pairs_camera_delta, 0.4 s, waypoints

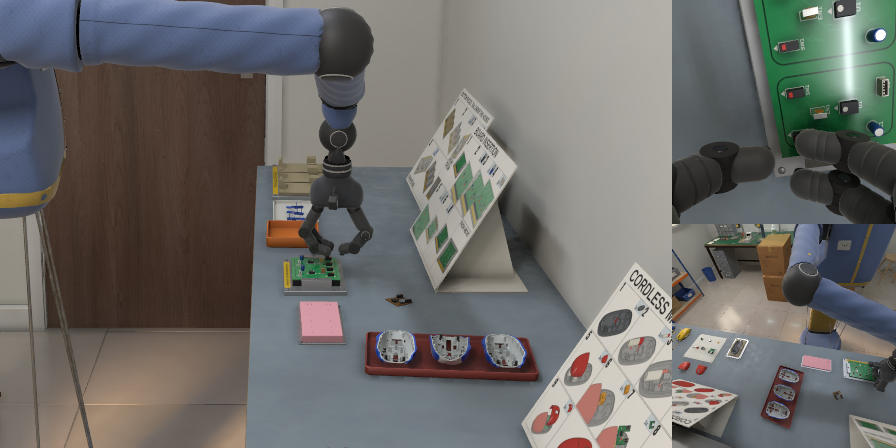R -1 61 2375, -2 93 38, -99 -8 14, 12, tips 0 -18 158, 15 17 161, -15 15 160. Base. Camera 1554, 2 -96 -29

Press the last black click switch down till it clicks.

position x=+0 y=+10 z=+6 rotation rx=+2.5 ry=+0.4 rz=-1.0 grip=+1 thumb thumb_x=+0 thumb_y=+0 thumb_z=+0 index index_x=+0 index_y=+1 index_z=+0 middle middle_x=+0 middle_y=+1 middle_z=+0 | base forward=+0 left=+0 turn_left=+0.0
